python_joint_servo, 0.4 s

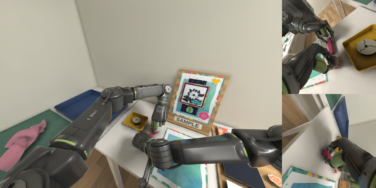R joints 95 1 -106 115 -140 57 -142, 356 160 21, 49 -3 -87, 7 100 0, 20, tips 15 29 124, 24 64 125, 6 64 125, -10 43 56, -22 42 51. L joints 92 21 -97 59 122 -111 -132, 483 147 47, 0 -2 -100, 99 10 0, 18, tips 15 -29 124, 24 -61 126, 6 -62 125, -10 -42 56, -22 -42 51. Torso joints 303. Base. Camera 103 43 496, 76 40 -51, 47 -88 0
right.servo_j([1.666, 0.014, -1.853, 1.999, -2.439, 0.994, -2.471])
right.gripper.move(0.020)
right.move_thumb(0.015, 0.029, 0.124)
right.move_index(0.024, 0.064, 0.125)
right.move_middle(0.006, 0.064, 0.125)
right.move_ring(-0.010, 0.043, 0.056)
right.move_little(-0.022, 0.042, 0.051)
left.servo_j([1.598, 0.358, -1.690, 1.033, 2.125, -1.931, -2.308])
left.gripper.move(0.018)
left.move_thumb(0.015, -0.029, 0.124)
left.move_index(0.024, -0.061, 0.126)
left.move_middle(0.006, -0.062, 0.125)
left.move_ring(-0.010, -0.042, 0.056)
left.move_little(-0.022, -0.042, 0.051)
torso.move(0.303)
base.move(0.000, 0.000, 0.000)

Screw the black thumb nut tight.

right.servo_j([1.668, 0.014, -1.852, 1.999, -2.435, 0.993, -2.473])
right.gripper.move(0.006)
right.move_thumb(0.018, 0.051, 0.116)
right.move_index(0.022, 0.053, 0.122)
right.move_middle(0.005, 0.052, 0.120)
right.move_little(-0.021, 0.041, 0.051)
left.servo_j([1.644, 0.345, -1.784, 1.033, 2.176, -1.902, -2.353])
left.gripper.move(0.023)
left.move_thumb(0.015, -0.025, 0.124)
left.move_index(0.025, -0.065, 0.126)
left.move_middle(0.006, -0.065, 0.125)
left.move_little(-0.021, -0.041, 0.051)
torso.move(0.302)
